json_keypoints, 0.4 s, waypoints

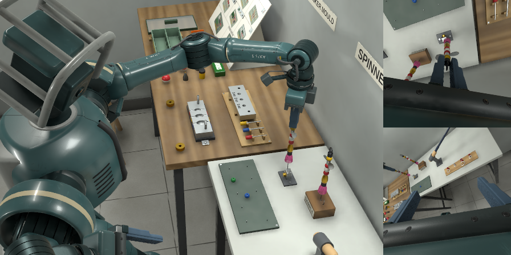R 276 -361 383, 68 35 -65, 9 -91 -40, 110. L 588 241 214, 0 0 -100, 31 95 0, 12. Base. Camera 366 -790 1044, -4 77 -64, 100 3 -3
{"right": {"points": [194.9, -403.4, 460.9, 270.6, -302.2, 409.5, 282.2, -420.7, 357.5]}, "left": {"points": [587.7, 241.6, 333.7, 593.1, 256.4, 213.7, 583.2, 226.1, 213.7]}, "base": [0.0, 0.0, 0.000]}

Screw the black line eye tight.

{"left": {"points": [587.8, 241.6, 333.7, 595.3, 263.6, 213.7, 581.0, 218.7, 213.8]}, "base": [-0.2, -0.1, 0.000]}
